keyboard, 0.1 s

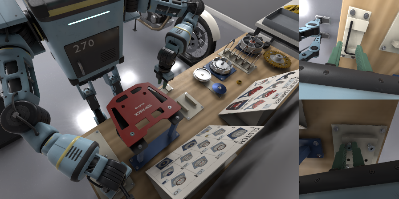R -85 719 81, 1 100 1, -59 1 -81, 15. L 107 710 602, 0 100 -1, 63 -1 -78, 31. Base. Camera 771, 4 82 57, 100 -5 0

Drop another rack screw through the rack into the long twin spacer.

R> r16 x15
